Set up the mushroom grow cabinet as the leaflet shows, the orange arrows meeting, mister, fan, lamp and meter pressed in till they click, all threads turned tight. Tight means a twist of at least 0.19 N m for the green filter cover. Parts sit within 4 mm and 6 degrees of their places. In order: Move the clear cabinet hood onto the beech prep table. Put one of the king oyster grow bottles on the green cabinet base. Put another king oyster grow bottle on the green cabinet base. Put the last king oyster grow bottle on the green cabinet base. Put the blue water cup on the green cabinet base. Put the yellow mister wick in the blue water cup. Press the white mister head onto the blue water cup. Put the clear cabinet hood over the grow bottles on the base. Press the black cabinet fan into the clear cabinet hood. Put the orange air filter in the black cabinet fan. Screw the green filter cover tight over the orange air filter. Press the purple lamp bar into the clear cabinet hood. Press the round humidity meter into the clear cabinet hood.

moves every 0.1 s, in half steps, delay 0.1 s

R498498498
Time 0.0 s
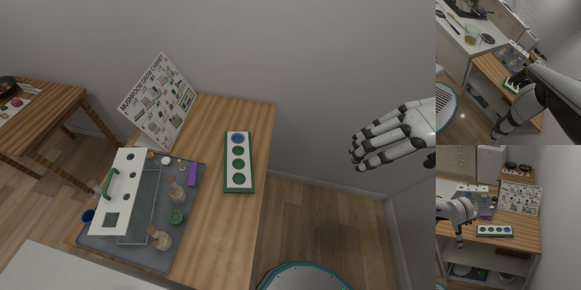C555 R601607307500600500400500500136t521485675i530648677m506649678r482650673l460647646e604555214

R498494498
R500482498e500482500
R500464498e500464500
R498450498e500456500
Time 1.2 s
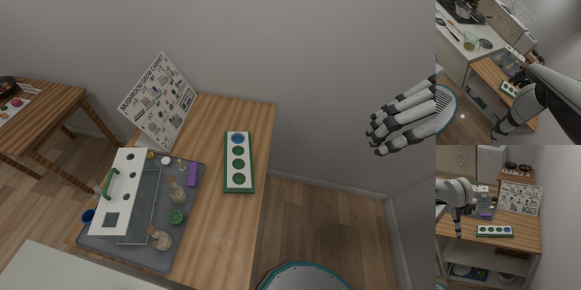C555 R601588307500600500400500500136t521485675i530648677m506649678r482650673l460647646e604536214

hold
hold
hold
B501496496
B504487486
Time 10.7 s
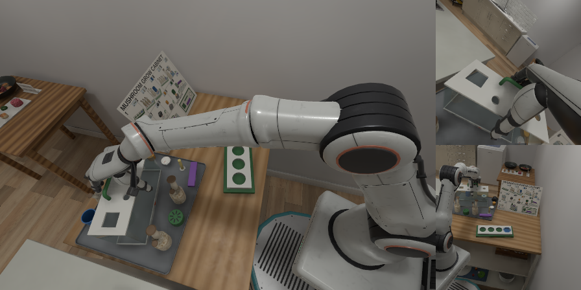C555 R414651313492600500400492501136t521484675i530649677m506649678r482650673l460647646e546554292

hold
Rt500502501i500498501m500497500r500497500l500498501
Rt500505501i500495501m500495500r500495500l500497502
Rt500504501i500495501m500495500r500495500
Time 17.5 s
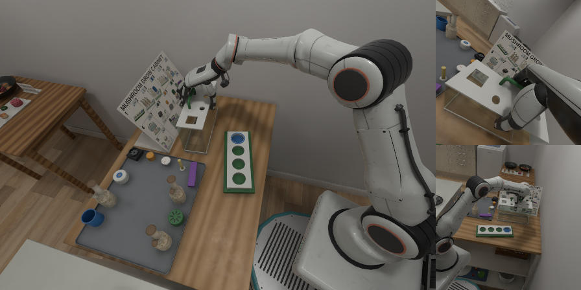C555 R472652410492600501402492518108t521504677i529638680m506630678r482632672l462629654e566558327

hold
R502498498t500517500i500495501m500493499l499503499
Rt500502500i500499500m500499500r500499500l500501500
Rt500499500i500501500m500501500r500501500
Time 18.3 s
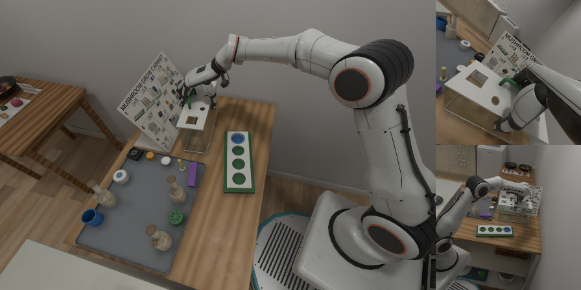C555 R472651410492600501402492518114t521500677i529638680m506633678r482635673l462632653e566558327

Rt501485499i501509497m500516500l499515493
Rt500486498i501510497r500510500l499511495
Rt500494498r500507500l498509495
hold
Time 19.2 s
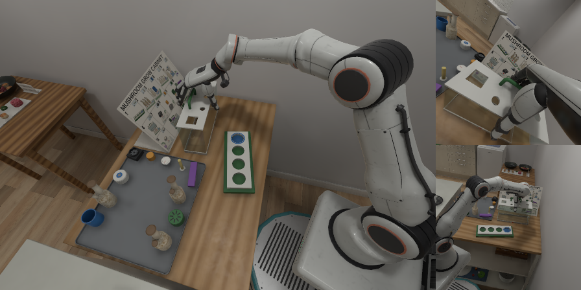C555 R472652410492600501402492518136t521484675i530649677m506649678r482650673l460647646e566558327

hold
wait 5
R502486498
R502462498
R502436498
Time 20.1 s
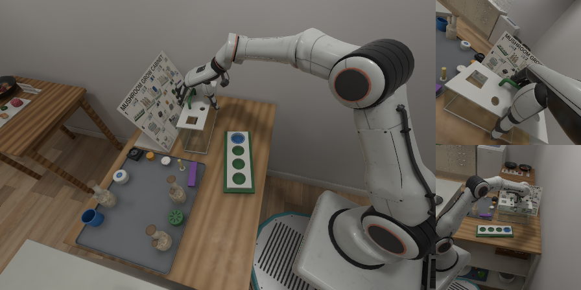C555 R472650410492600501402492518136t521484675i530649677m506649678r482650673l460647646e566558327

R502416498
R502414498
R502430498
R500454498
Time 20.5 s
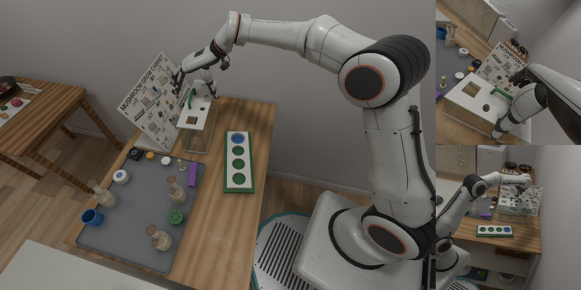C555 R472633410492600502402492518136t521484675i530649677m506649678r482650673l460647646e568555324

R500476500
hold
hold
hold
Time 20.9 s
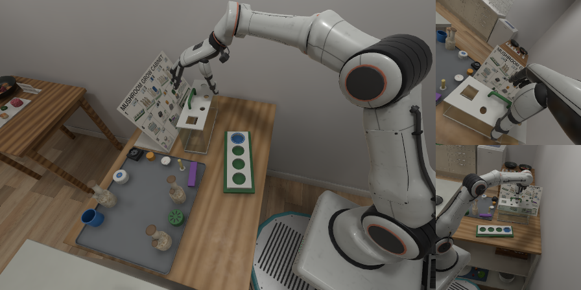C555 R471629410492600501402492518136t521484675i530649677m506649678r482650673l460647646e568554323

Rl501498502
Ri501500500r500490501l501497502
Ri502500500m501500499r500454496l501479507
Ri503500500m502500499r502414462l507433499
Rm503500500r503423433l510413463
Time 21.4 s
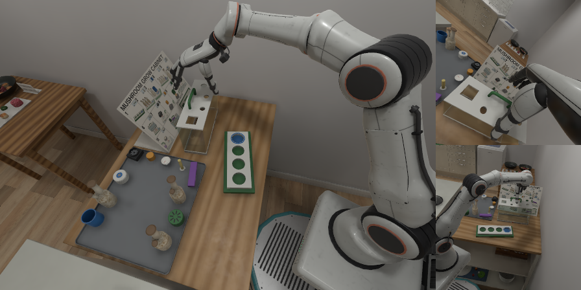C555 R471629410492600501402492518136t521484675i531648677m506649678r482634674l461640649e568554323

R502498498r502458430l507437436
Rr502491458l503477442
Rl500498474
Rl501501492
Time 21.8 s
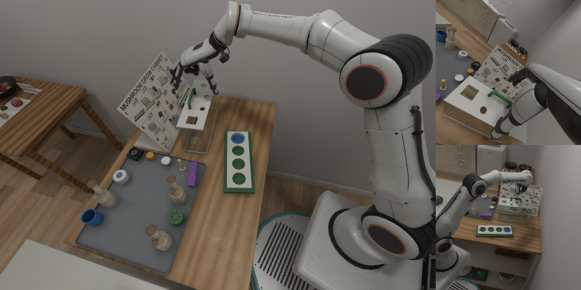C555 R471629410492600501402492518136t521485675i533648677m509649678r485557599l469554594e568554323

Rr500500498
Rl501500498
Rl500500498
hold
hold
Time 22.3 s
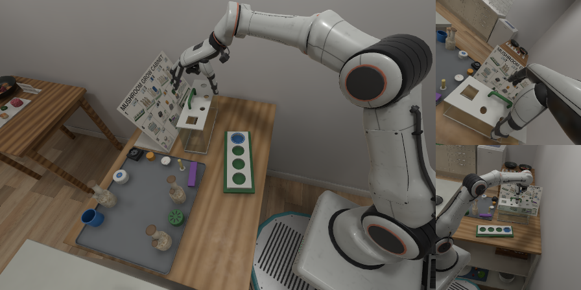C555 R471629410492600501402492518136t521484675i533648677m509649678r486557594l469555585e568554323

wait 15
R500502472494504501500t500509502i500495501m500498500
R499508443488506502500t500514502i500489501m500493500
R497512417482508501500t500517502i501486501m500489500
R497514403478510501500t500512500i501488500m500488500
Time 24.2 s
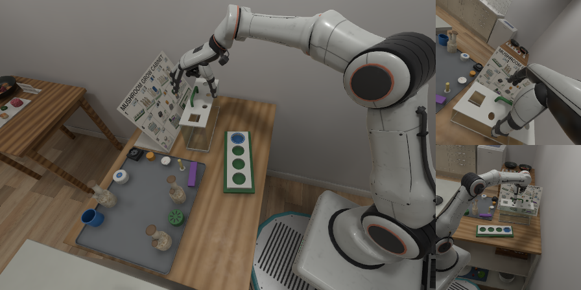C555 R471631402491600496403492521126t521495677i533640678m509644678r486557594l469555585e570550318

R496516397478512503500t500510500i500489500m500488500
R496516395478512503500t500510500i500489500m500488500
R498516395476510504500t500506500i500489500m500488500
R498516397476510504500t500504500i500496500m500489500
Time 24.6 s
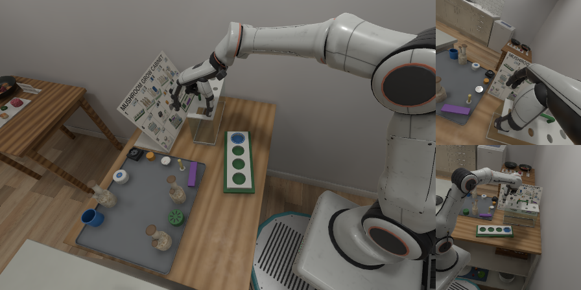C555 R470634379488597480405494531096t521509677i534625678m509629678r486557594l469555585e574544308

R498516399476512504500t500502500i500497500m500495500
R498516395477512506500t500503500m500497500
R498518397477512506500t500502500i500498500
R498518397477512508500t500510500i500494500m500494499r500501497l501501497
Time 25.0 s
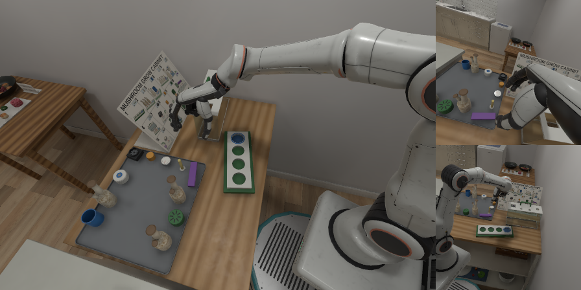C555 R469638358483593467408497540088t521512677i534621678m509621678r486557594l469555585e577540301

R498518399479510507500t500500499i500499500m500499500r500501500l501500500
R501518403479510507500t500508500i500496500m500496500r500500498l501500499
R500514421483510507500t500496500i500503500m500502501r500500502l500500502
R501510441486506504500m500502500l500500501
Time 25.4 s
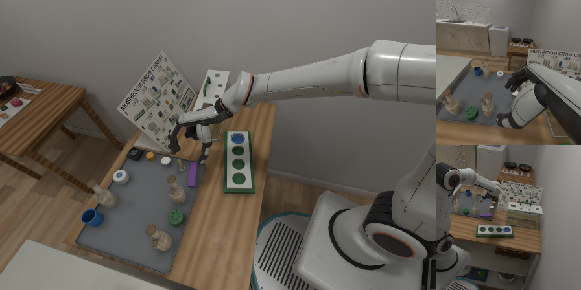C555 R468642334473585454413499549078t522518677i534617678m509617678r486557592l470555584e583537291

R501504467492502503500
R502500490496500501500
hold
hold
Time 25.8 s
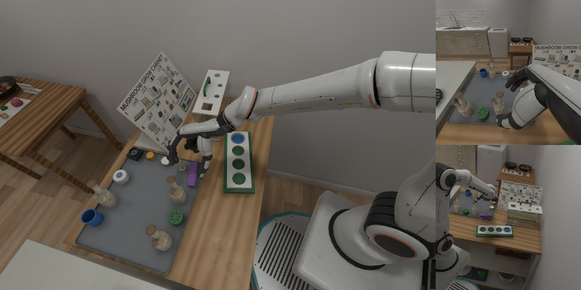C555 R468643327471582451414500551084t521514677i534620678m509620678r486557594l470555585e584536290

hold
hold
R500500502
hold
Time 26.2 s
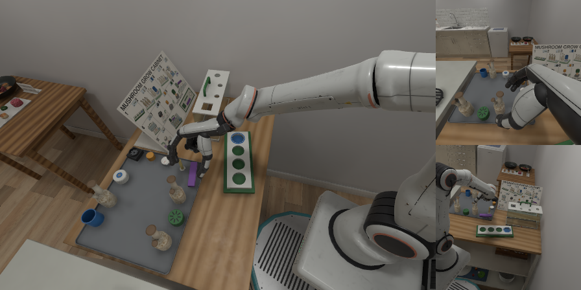C555 R468643327471582451414500551084t521514677i534620678m509620678r486557594l470555585e584536290

hold
hold
R478498489t500505500i500495500m500495500
R452500477
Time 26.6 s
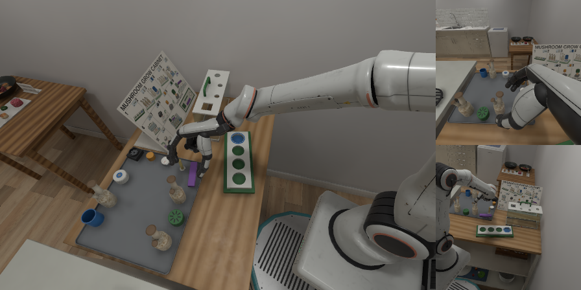C555 R466643327471582450414500551083t521514677i534619678m509619678r486557594l470555585e582537291

R428508467m500495500
R426520465t500504500i500496500m500495500
R450554477500502502500t500506499m500497499r500500499l500500499
R485586492t500501500i500498500m500498500r499500500l501500500
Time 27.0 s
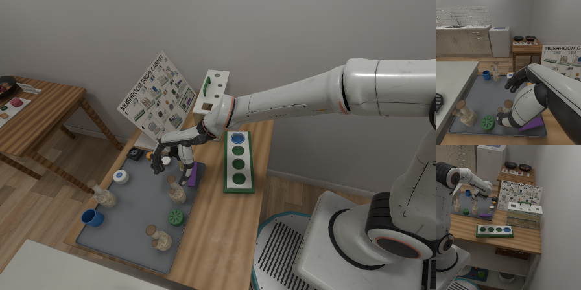C555 R453647321472582450414501550072t522520677i534613678m509613678r486557594l470555585e575539293

R502604500t500505500i500497500m500497500r500500499l500500499
R504602501t500499501i500499500m500500501r500500501l501500500
R504598499t500499500
R504588499m500501500
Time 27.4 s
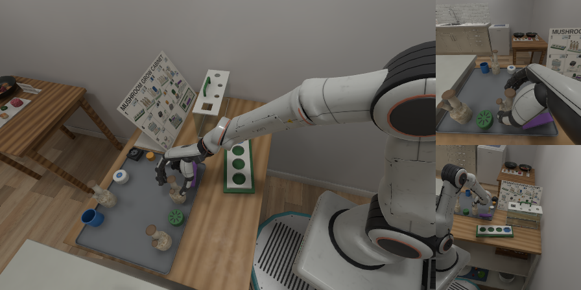C555 R452669321472582450414501551067t522523677i534611678m509611678r486557594l470555584e564545299

R504568499
R502544502
R502522502
hold
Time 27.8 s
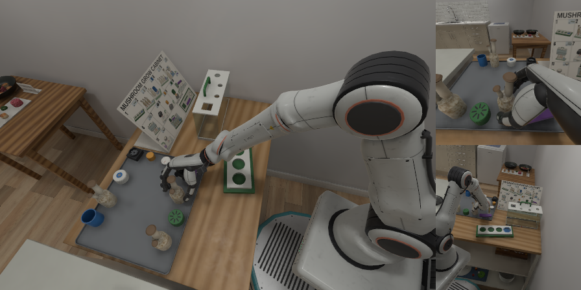C555 R452682320471582450414501551069t521521677i534611678m509612678r486557594l470555584e556551305

R504498499
hold
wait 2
Rt500505500i500494500m500495500
hold
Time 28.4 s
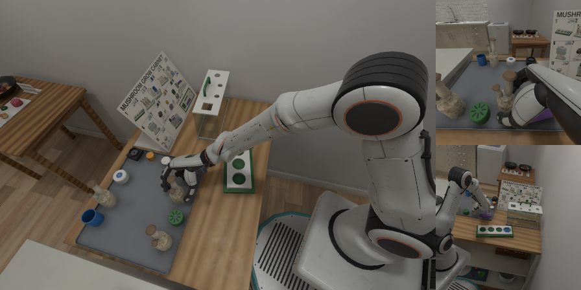C555 R452682321471582451414501551069t521521677i534611678m509612678r486557594l470555584e556551305

Rt500505500m500495500
Rt500504500i500494500m500495500
Rt500504500i500494500m500495500
Rt500504500i500494500m500495500
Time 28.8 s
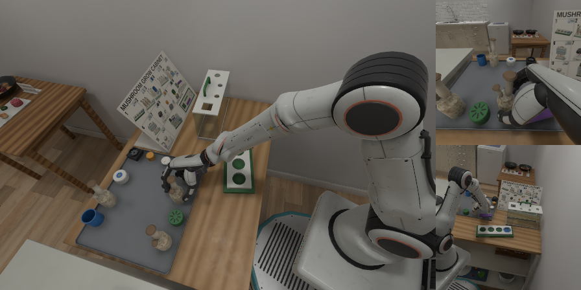C555 R452682321471582451414501551057t522526677i534605678m509606678r486557594l470555584e556551305

Rt500504500i500494500m500495500
Rt500499500i500494500m500495500
Ri500499500m500499500
Rt500510499i499496499m500497499r500500498l500500499
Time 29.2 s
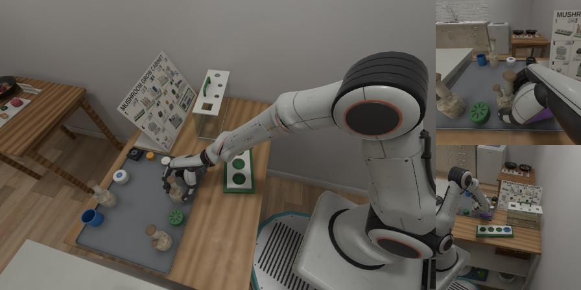C555 R452682321471582451414501551049t522527677i534597679m509599678r486557594l470555584e556551305

Rt501522496i499493498m500494498r500500496l500500496
Rt502528494i499488497m500489496r500500496l501500496
Rr500500496l501501496
Rt502526494i498486497m500487496r500500496l501501496
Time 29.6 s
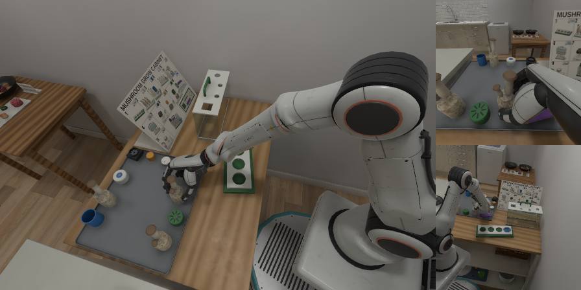C555 R452682321471582451414501551046t521531677i534597678m509599678r486557591l470556581e556551305

Rr500500496
Rr500501496l500501497
Ri498486496r500501496l500501497
R502484500
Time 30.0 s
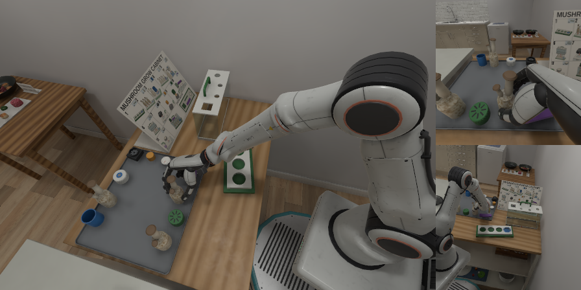C555 R452682321471582451414501551045t521531677i534597679m509599678r486557586l470557577e556551305

R502460500r499501496l500501497
R517438503502502500500
R540428510502506500500
R565440516500506500500r500502498l500501499
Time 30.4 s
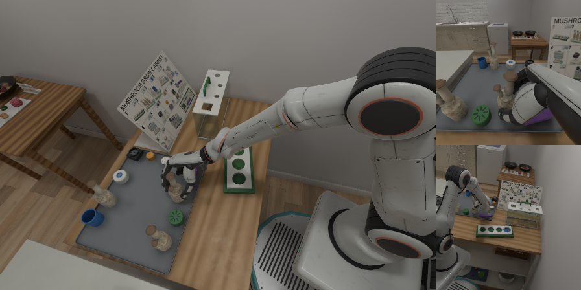C555 R453675321471582451415500552045t521531677i534597678m509599678r486558581l469558574e560547302

R585470523500506500500
R597492525500506500500
R601500525498506498500t503527494r499502499
R603500526498506498500
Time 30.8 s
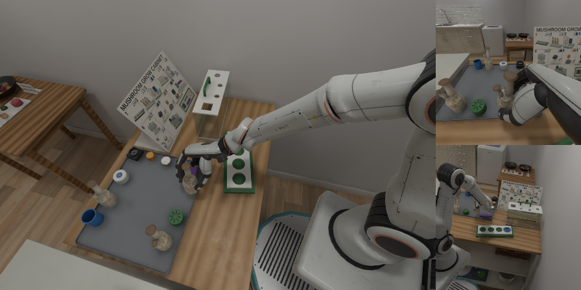C555 R470667326467583454418499557045t521531677i534597678m509599678r486560580l469559573e574540297

R603500526500506498500
R601500525500504498500
R599502525500504498500
R599502525500506498500
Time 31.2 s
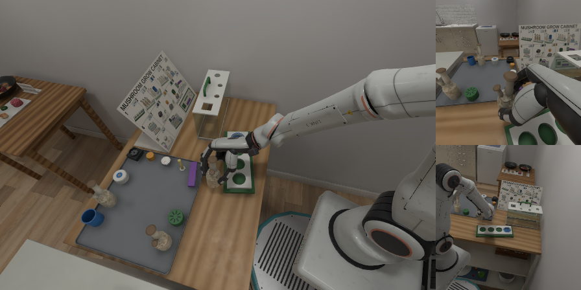C555 R491667332465583456421499561045t521531677i534597678m509599678r485561579l469559573e585537294

R597500523500506498500
R580508518497504496500
R551522512497502496500
R525526506
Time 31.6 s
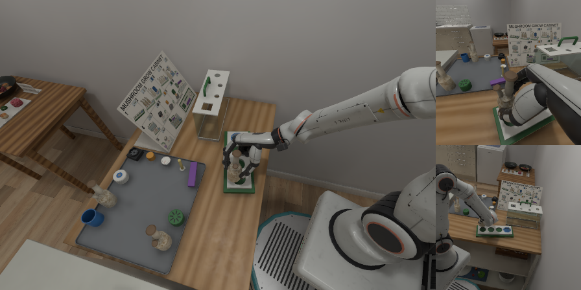C555 R511667337463583458424499565045t521531677i534597678m509599678r485561579l469559573e592535291

R510514502
hold
hold
hold
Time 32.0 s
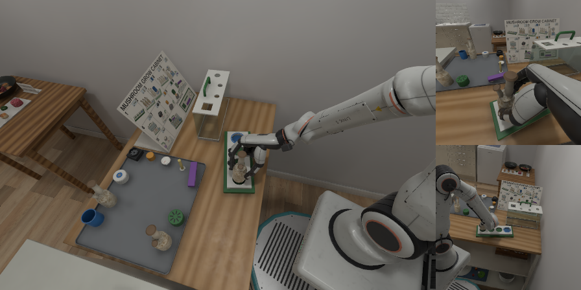C555 R514671338463583457424500565045t521531677i534597678m509599678r485561579l469559573e592536294

R500508500
R500518500502500500500
R502524500
R502522500
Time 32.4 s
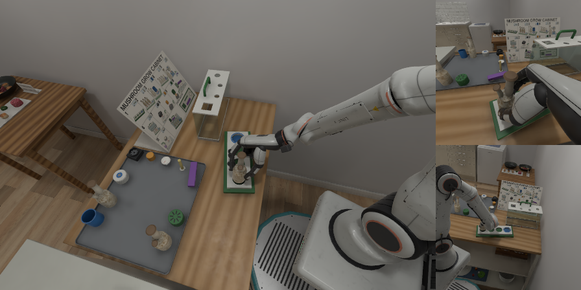C555 R514674338464583458424500565045t521531677i534597678m509599678r485561579l469559573e590537297

R502522500t504527494
R502520500
hold
R502502498
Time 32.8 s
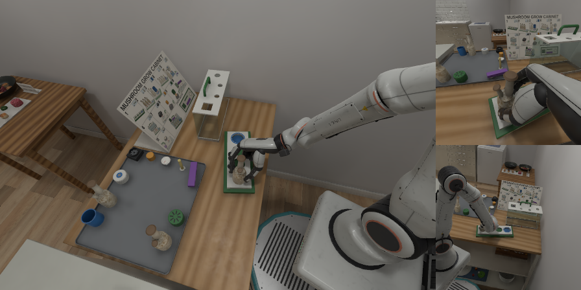C555 R514678338464583458424500565045t522531677i534597678m509598678r485561579l469559573e588538301

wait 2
Rt502520496i499490498m499491497
Rt501507499i500497499m500497499
Rt500499500i500501500m500501500
Rt500499500i500501500
Rt500498500i499502500m500502500
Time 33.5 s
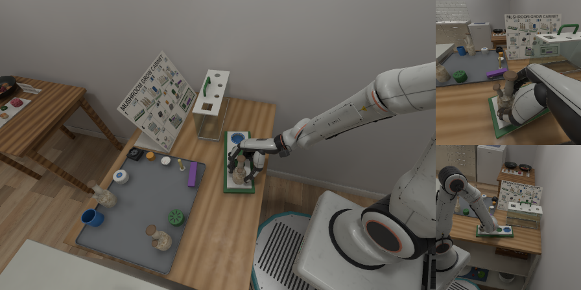C555 R515678338464583458424500565048t523529677i534598678m509600678r485561579l469559573e588538301

Rt500498500i500502500m500502500
Rt500495500i500507500m500506500r500499502l500499502
R500500500t499493500i500510500m500510500r500500505l500500504
Rt499496500m500508500r500498505l500499505
Rm500504500r501495506l502497508
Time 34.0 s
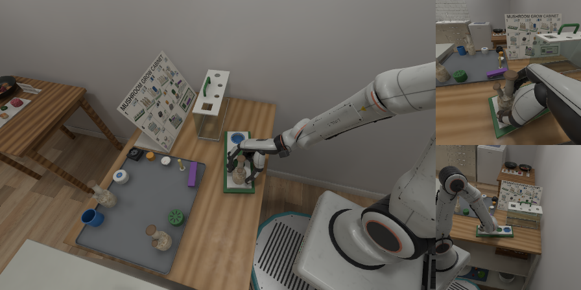C555 R514679338464583458424500565063t522523677i534607678m509608678r485560583l468559575e588538301

Rr501496506
Rt499501500r500498505l501499503
Rr500500503l500500503
Rr500500503
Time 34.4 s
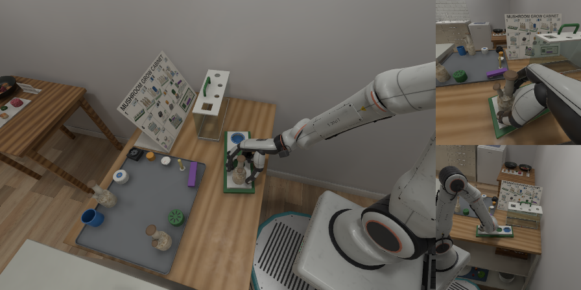C555 R514679338464583458424500565065t521523677i534610678m509610678r486556590l469556583e588538301

hold
Rr500501502
Rr500501502
R500494500t500497500i500502500m500502500
R500472500t500492500i500508500m500508500
R500448498t500490500i500509500m500509500
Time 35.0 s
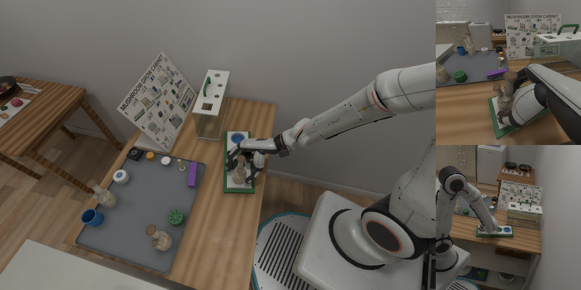C555 R514678338464583458424500565067t521522677i534611678m509611678r486557594l469556584e588538301

R499422496500496500500i500507500
R495408495500492500500
R484402488500490500500
R472408476498488500500
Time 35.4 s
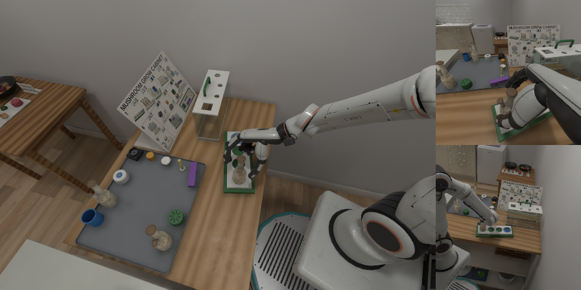C555 R513661337465583457422500563084t521513677i534619678m509619678r486557594l469556584e595534286

R454420463498488500500
R440438453498488500500
R431462444498488500500
R424476439498488502500
